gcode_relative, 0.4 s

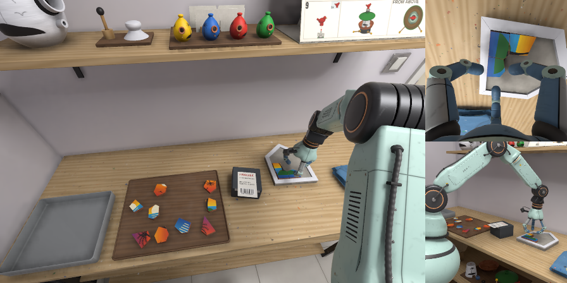R 475 -228 74, -2 8 -100, 90 -43 -6, 47, tips 0 -32 133, 27 16 133, -27 15 132. Base. Head -8 45. Camera 54 198 717, 70 -10 -71, -14 -99 0

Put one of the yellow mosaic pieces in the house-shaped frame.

G91 G1 X-7.4 Y94.2 Z28.3 A-1.0 B0.3 C-7.3 S45.3
